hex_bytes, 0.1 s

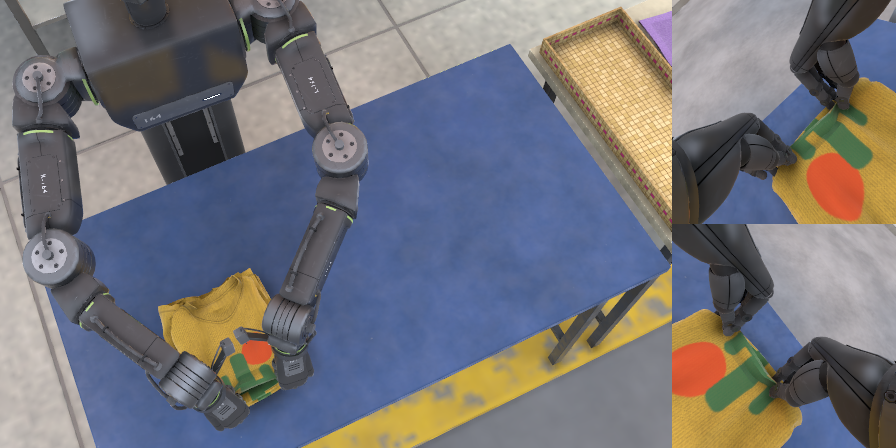R -243 1397 338, -19 89 42, 63 44 -64, 1, tips 14 30 105, 19 44 106, 3 42 106, -11 39 103, -23 40 91. L -158 1395 391, -27 89 37, -25 -43 87, 0, tips 11 -42 104, 18 -39 104, 1 -45 108, -11 -39 103, -23 -39 92. Base. Camera 2268, -4 90 44, 100 4 0

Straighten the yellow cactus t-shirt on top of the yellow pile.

7FD8107FE7DB8057F7FFF8008008008008008008008008008008008008008008007FC7FC80581D8037F8FFF800800800800800800800800800800800800800800800800800800
